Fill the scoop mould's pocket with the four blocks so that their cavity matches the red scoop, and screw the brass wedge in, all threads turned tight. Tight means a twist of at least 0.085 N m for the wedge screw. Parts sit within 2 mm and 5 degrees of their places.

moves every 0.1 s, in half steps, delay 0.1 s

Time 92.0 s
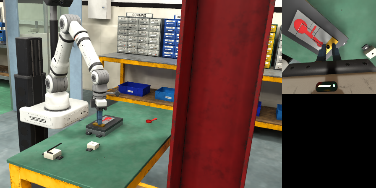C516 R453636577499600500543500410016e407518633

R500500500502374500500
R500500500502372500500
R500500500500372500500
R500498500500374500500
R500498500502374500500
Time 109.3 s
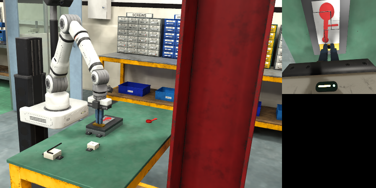C516 R453636578499600501586502450008e407518633

R498500494496628500500
R498500494496628502500
R498500494496628502500
R498500496496628502500
R498500496498622500500
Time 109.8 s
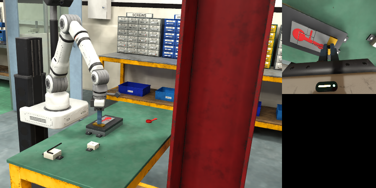C516 R454636578499600500496500400008e407518633

R498500498498580500500
R498500498498534500500
hold
hold
R498500498500500500510
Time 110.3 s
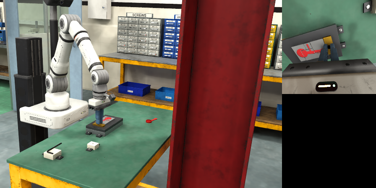C516 R453636577499600500442499419008e406518633

R498500498500500500508
hold
hold
R500498500500492500500
R500498500500452500500
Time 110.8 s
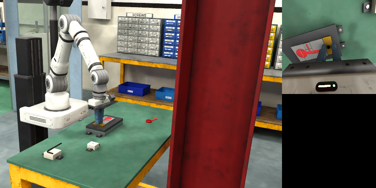C516 R453636577499600500442499418016e406518633

R500498500500408500500
R500498502500380500500
R500498502502374500500
R500500500502374500500
R500500498502374500500
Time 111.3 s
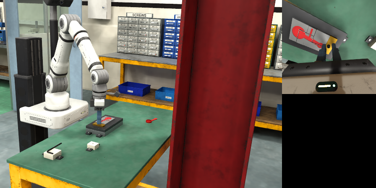C516 R453635577499600500523500403016e406518633

R500500500500374500500
R500500500500374500500
R500500500500374500500
R500500500502372500500
R500498500502372500500
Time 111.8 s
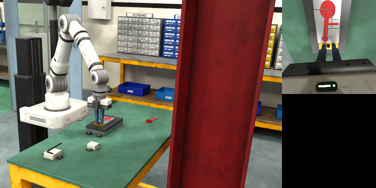C516 R453636577499600499597501475016e406518633

R500500500502374500500
R500500500500374500500
R500500500500374500500
R500498500500374500500
R500500500502374500500
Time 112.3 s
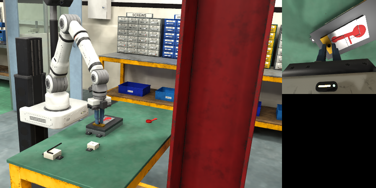C516 R453635577499600499567501574016e406518633

R500500500502372502500
R500500500500372500500
R500500500500374500500
R498500500502374500500
R500500500502374500500
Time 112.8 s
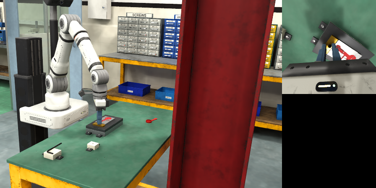C516 R453636577499600499465500594016e406518633

R500500500502374500500
R500498502500374500500
R500498500500380500500
R500500500500422500500
R498500500500466500484
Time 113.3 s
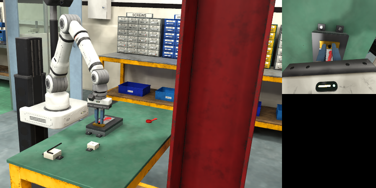C516 R453635577499600499401499516016e406518633

R500500500
hold
hold
hold
hold
R502500498500510500500
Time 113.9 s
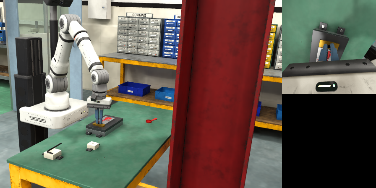C516 R453636577499600500400499509008e406518633

R502500498500550500500
R502500498498596498500
R502500498498622498500
R502500498498630500500
R504500498498630500500
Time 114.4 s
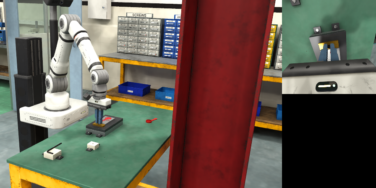C516 R453636577499600500419499558008e406518633

R504500498498630500500
R504500498498630498500
R504500496498630498500
R504500496496630500500
R504500496496630500500
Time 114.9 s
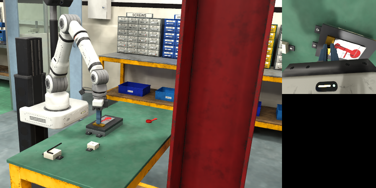C516 R453636578499600500515500599008e406518633

R504500496496630500500
R504500494498630498500
R504500494498630498500
R504500494496632498500
R502500494496632500500
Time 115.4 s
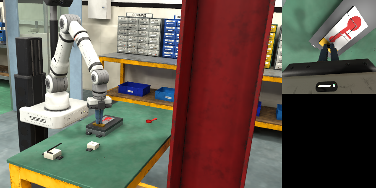C516 R453636578499600501595501531008e406518633

R502500494496630500500
R502500494496630500500
R502500494496624500500
R502500496498582500500
R504500498500536498500
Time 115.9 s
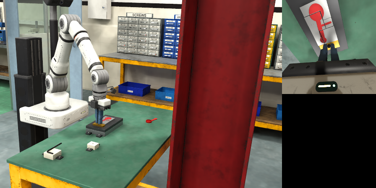C516 R453636578498600500571501430009e406518633

hold
hold
R504500498498520500500
R504500498498536500500
R504500498498530498500
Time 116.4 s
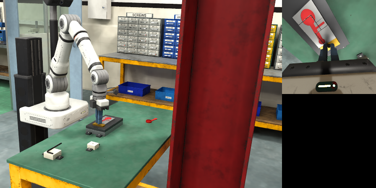C516 R453636578498600500556501417008e406518633

R504500498500514498500
hold
hold
R504500498498520498500
R504500498498536500500
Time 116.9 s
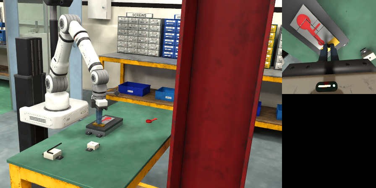C516 R453636578498600500544501410008e406518633

R504500496498530500500
hold
hold
R504500496498516498500
R504500496498528498500
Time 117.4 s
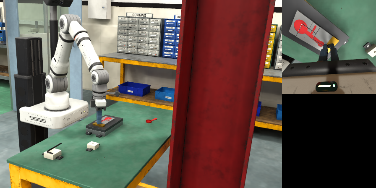C516 R453636578498600500529501404008e407518633

R502500496498524498500
hold
hold
R500500500500500500500
hold
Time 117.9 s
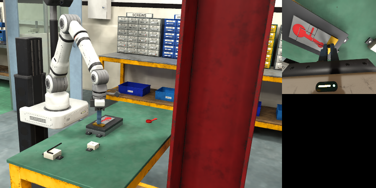C516 R453636578499600500517500401008e406518633

hold
hold
R500500500500500500512
hold
hold
hold
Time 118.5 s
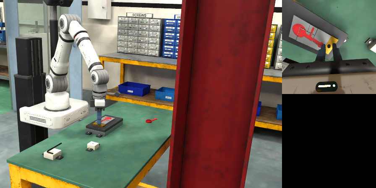C516 R453636578499600500518500402020e406518633

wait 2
R502484498500502500500
R502466498500502498500
R498440502498502496500
R492422508494502492530
R482414522486500486500
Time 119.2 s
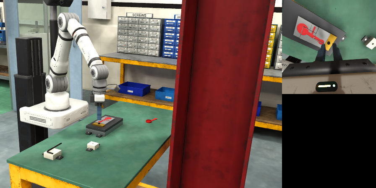C516 R453628578500600499516499401020e404516636

R472418534478500480500
R464428542470500476500
R462438544468500474500
R470456536476500480500
R480470524484500486500
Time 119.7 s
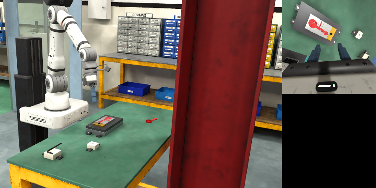C516 R446609587519595477514474404050e383507659

hold
R498496504
R500500500500500500500
hold
hold
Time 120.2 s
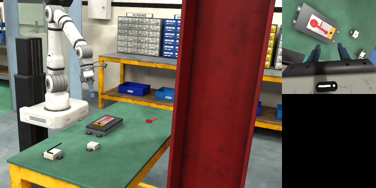C516 R444606589523593473513469406050e377507667

hold
hold
hold
hold
hold
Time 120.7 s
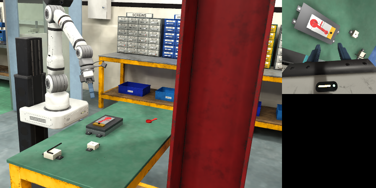C516 R444606589523593473513469406050e377507667

hold
hold
hold
hold
hold
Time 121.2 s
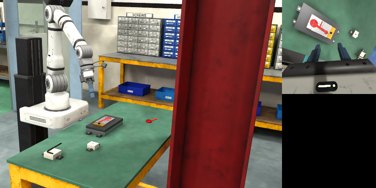C516 R444606589523593473513469406050e377507667

done
